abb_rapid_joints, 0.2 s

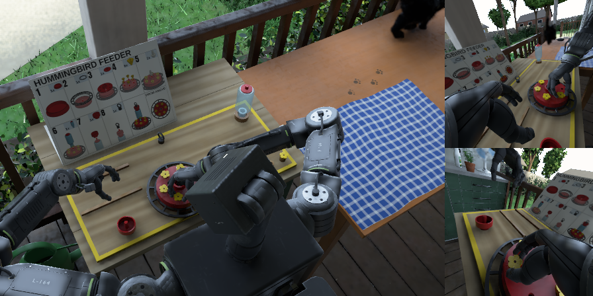R joints 75 51 -107 119 48 -28 62, 414 -53 67, -23 35 -91, 84 55 1, 25, tips 13 20 105, 20 58 105, 5 57 105, -9 36 47, -18 35 43. L joints 97 58 -113 108 120 -33 -1, 470 127 173, -32 -39 -87, -77 64 0, 50, tips 13 -8 104, 20 -71 105, 5 -70 105, -8 -34 55, -18 -33 50. Torso joints 759. Base. Camera -196 277 1281, 47 -36 -81, -51 -85 8
T_ROB_R: MoveAbsJ [74.5,50.6,-107.2,118.7,48.3,-27.8,61.6], vmax, fine, tool0;
T_ROB_R: g_MoveTo 25.2;
T_ROB_R: Set_thumb [13.5,19.7,105.1];
T_ROB_R: Set_index [20.1,57.6,105.3];
T_ROB_R: Set_middle [4.9,57.4,105.4];
T_ROB_R: Set_ring [-8.7,36.2,47.3];
T_ROB_R: Set_little [-18.3,35.4,43.1];
T_ROB_L: MoveAbsJ [97.0,58.3,-113.4,108.4,120.3,-32.7,-1.2], vmax, fine, tool0;
T_ROB_L: g_MoveTo 49.9;
T_ROB_L: Set_thumb [12.9,-8.1,104.1];
T_ROB_L: Set_index [19.7,-70.7,105.5];
T_ROB_L: Set_middle [5.4,-70.5,104.9];
T_ROB_L: Set_ring [-8.1,-33.8,55.2];
T_ROB_L: Set_little [-17.9,-33.0,50.0];
Set_torso [759.1];
Set_base [0.0,0.0,0.0];

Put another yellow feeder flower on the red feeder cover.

T_ROB_R: MoveAbsJ [76.3,51.2,-107.1,120.1,50.2,-28.8,61.2], vmax, fine, tool0;
T_ROB_R: g_MoveTo 32.9;
T_ROB_R: Set_thumb [13.5,14.7,105.1];
T_ROB_R: Set_index [20.1,62.6,105.3];
T_ROB_R: Set_middle [4.9,62.4,105.4];
T_ROB_R: Set_ring [-8.7,34.2,49.2];
T_ROB_R: Set_little [-18.3,33.4,45.1];
T_ROB_L: Set_thumb [13.0,-7.7,104.1];
T_ROB_L: Set_index [20.3,-70.9,104.7];
T_ROB_L: Set_middle [5.4,-70.7,104.9];
T_ROB_L: Set_little [-17.7,-33.0,50.1];
Set_base [-0.1,0.0,0.0];
